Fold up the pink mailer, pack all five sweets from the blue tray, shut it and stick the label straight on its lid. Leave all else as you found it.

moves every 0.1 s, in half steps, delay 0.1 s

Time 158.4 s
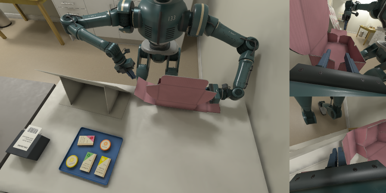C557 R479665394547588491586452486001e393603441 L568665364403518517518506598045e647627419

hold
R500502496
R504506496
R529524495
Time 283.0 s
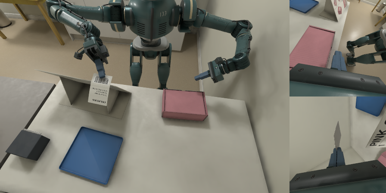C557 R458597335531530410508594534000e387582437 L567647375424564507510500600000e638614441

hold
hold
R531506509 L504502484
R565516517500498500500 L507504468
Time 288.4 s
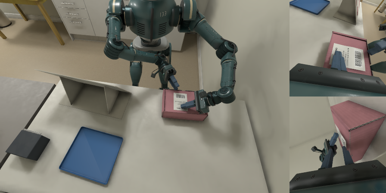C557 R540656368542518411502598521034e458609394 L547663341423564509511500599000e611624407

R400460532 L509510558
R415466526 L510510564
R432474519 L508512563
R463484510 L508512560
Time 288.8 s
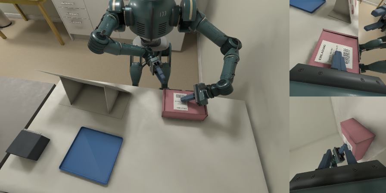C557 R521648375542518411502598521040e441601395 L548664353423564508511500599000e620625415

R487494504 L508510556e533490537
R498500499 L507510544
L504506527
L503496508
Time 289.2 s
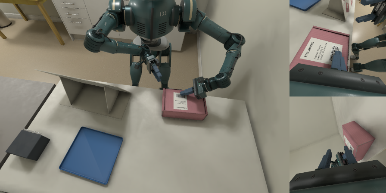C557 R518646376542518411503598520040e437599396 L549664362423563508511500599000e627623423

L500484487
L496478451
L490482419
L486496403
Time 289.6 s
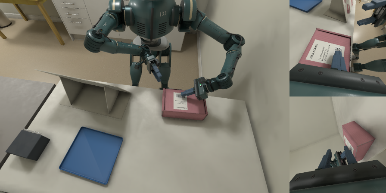C557 R518647376542518411503598520040e437599396 L549661356424564509511500599000e625623421

L488508409
L492518440
L498522472
L502516492
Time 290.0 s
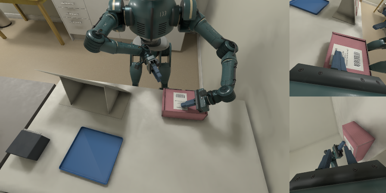C557 R518647376541518411503598521040e437599396 L547663341424564509512499599000e612624408

L501508498
hold
L502506501
L506490501
L514470503501500498540
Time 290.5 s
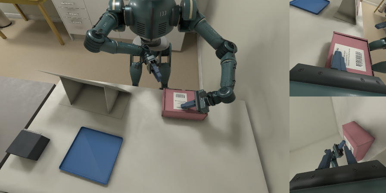C557 R518647376542518411503598520040e437599396 L547663340423564509511500599000e611625407

L545458514e531474518
L580460527
L604464535
L604466537
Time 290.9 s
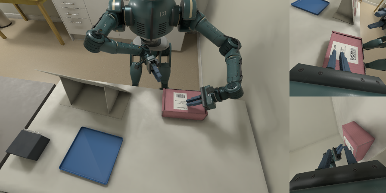C557 R518647376542518411503598521040e437599396 L556657343424564509511500599016e617621411

L601466536
L599468535
L584472529
L565478522
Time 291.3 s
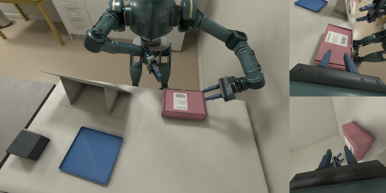C557 R518647376542518411503598521040e437599396 L577649351424564509511500599040e626618421

L537488512
L513496505498500499500
hold
hold
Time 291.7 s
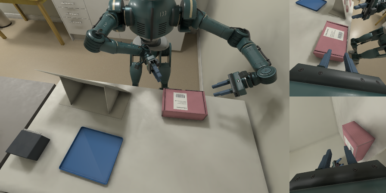C557 R518647376542518411503598521040e437599396 L586646354424564508511500599040e629616424

L500500500
hold
hold
hold
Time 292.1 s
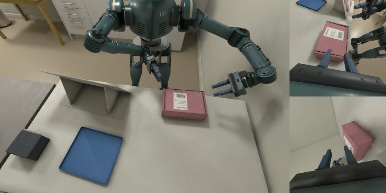C557 R518647376542518411503598521040e437599396 L586646354424564508511500599040e629616424

hold
hold
hold
hold
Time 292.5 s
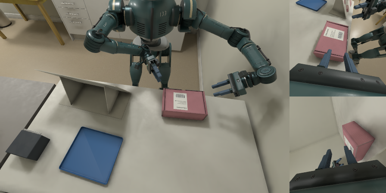C557 R518647376542518411503598521040e437599396 L586646354424564508511500599040e629616424

done
